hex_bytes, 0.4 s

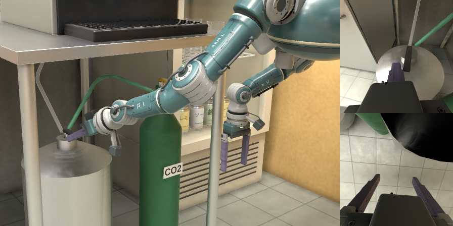R 217 571 1337, 0 100 0, 78 0 63, 80. L -262 451 1216, -70 50 51, 59 0 81, 0. Camera 971, 1 29 96, 100 -3 0

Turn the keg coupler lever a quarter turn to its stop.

7D67B880980D7FB8020007F79FF80A800800800FFF
